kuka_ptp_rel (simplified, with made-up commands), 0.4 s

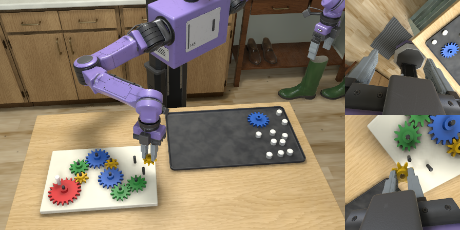R joints 140 94 49 101 -59 -117 109, 434 -542 980, 7 -12 -99, -88 -47 -1, 22. L joints 147 20 30 78 -3 -96 53, 556 211 1125, 0 0 -100, 0 -100 0, 94. Torso joints 731. Base. Camera 1094 -1007 1912, -55 48 -68, 66 75 -1

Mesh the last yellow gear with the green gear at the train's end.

R: PTP_REL {A1 -0.71, A2 0.83, A3 -1.04, A4 -0.52, A5 -2.22, A6 2.28, A7 -1.68}
R: GRIP(0.2)
L: PTP_REL {A1 0.12, A2 0.01, A3 0.00, A4 0.14, A5 -0.02, A6 0.04, A7 0.05}
